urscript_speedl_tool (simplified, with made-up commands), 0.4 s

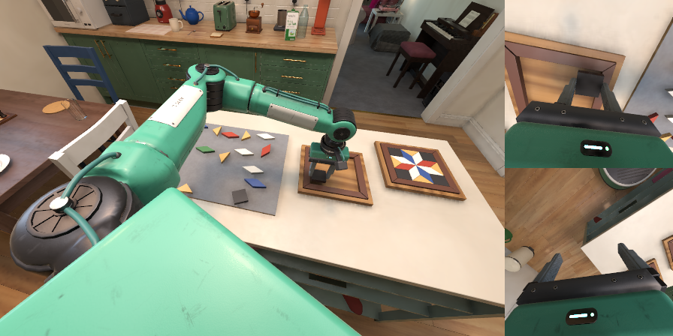R 609 269 -38, 0 100 0, -79 0 61, 110. L 236 518 416, -1 100 -1, -98 0 21, 48. Base. Head 38 49. Camera 578, 0 76 65, 100 0 0

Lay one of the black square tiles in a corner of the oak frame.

right: speedl(in_tool([0.000, 0.000, 0.000, 0.00, 0.00, 0.00]), a=5)
right: rq_move(0)
left: speedl(in_tool([-0.005, -0.014, 0.022, -0.02, 0.01, 0.01]), a=5)
left: rq_move(166)
set_base([0.000, 0.000, 0.000])
set_head([0.00, 0.00])
